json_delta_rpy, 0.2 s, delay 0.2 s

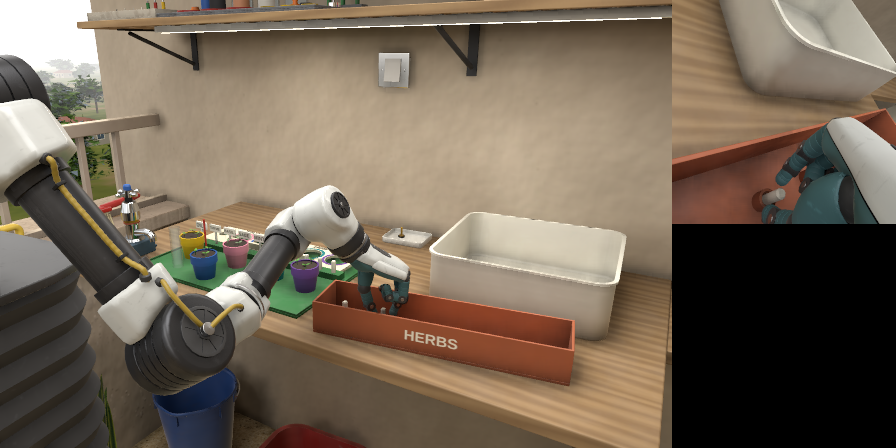R 442 -484 42, 1 -3 -100, 67 -74 3, 10, tips 15 30 125, 15 65 126, 6 44 73, -10 40 64, -21 39 58. Base. Camera -349 -776 479, 85 41 -31, 43 -90 -1

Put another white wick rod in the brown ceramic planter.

{"arm": {"position": {"x": 0.4, "y": 1.1, "z": 14.9}}}
